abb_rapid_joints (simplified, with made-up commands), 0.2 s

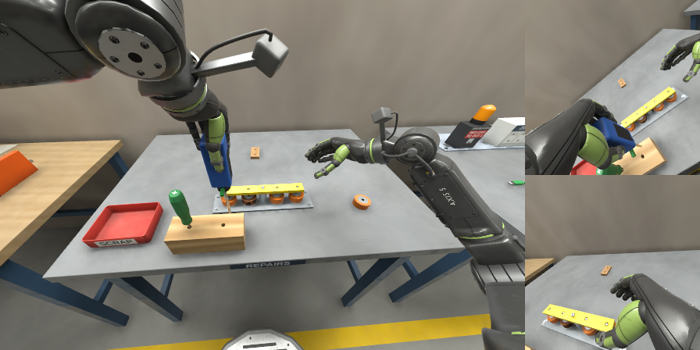R joints 43 53 -19 113 -101 68 -124, 497 -182 158, 1 75 -67, 100 -1 1, 73, tips 15 3 125, 21 91 126, 4 91 125, -12 92 122, -28 93 108. L joints 133 31 -90 115 96 -89 84, 387 54 271, -1 -1 -100, -100 3 1, 36, tips 15 -21 124, 21 -72 126, 4 -72 125, -13 -72 122, -28 -68 109. Torso joints 305. Base. Head -4 41. Camera 106 -7 462, 76 -5 -65, -7 -100 0
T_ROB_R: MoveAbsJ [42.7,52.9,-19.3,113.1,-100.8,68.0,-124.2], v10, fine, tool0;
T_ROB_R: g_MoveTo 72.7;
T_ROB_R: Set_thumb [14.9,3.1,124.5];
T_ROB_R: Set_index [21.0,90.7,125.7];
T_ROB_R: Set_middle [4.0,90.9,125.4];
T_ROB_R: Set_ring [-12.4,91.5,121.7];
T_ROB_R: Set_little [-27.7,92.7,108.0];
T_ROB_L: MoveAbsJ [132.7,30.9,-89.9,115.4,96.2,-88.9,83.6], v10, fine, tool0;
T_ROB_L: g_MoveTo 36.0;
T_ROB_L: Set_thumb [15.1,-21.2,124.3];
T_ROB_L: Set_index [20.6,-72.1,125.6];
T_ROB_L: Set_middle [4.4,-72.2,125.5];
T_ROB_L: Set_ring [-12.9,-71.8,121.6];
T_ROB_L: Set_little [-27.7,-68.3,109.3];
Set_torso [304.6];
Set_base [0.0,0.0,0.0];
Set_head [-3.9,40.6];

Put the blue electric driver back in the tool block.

T_ROB_R: MoveAbsJ [42.7,52.8,-19.3,113.0,-100.8,67.9,-124.3], v10, fine, tool0;
T_ROB_R: g_MoveTo 72.8;
T_ROB_R: Set_thumb [15.1,2.8,124.5];
T_ROB_R: Set_index [21.0,90.2,125.6];
T_ROB_R: Set_middle [4.0,90.5,125.4];
T_ROB_R: Set_ring [-12.5,90.9,121.7];
T_ROB_R: Set_little [-27.7,92.6,108.1];
T_ROB_L: MoveAbsJ [132.8,33.9,-89.3,119.9,96.9,-89.2,84.5], v150, fine, tool0;
T_ROB_L: g_MoveTo 20.9;
T_ROB_L: Set_thumb [16.6,-56.1,112.3];
T_ROB_L: Set_index [20.6,-52.7,120.2];
T_ROB_L: Set_middle [4.1,-61.5,122.3];
T_ROB_L: Set_ring [-12.5,-67.3,120.7];
T_ROB_L: Set_little [-27.7,-68.1,109.3];
